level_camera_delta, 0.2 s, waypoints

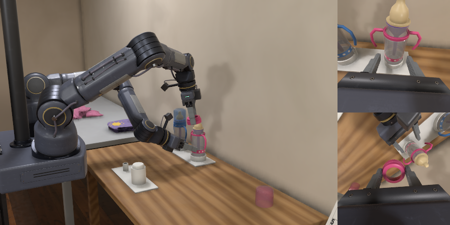R 89 385 1507, 18 98 5, 13 -7 99, 56. L 76 524 1585, 80 44 41, 46 1 -89, 66. Base. Camera 595, 0 23 97, 100 2 0

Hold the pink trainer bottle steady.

R506494530501482498495 L500500500 B500500500
